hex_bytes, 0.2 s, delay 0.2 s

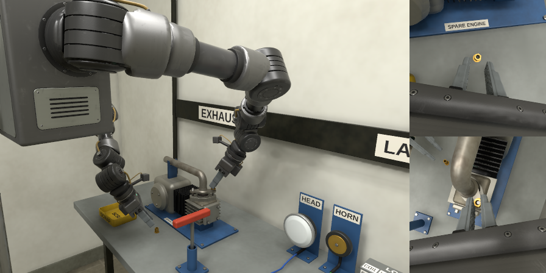R 37 388 970, -49 85 20, 37 0 93, 12. L -186 513 932, 54 82 19, 32 0 -95, 26. Camera 561, 0 22 98, 100 -1 0

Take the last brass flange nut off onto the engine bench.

81C8047CD800800800FFF83780E78B7BF80285DBC0
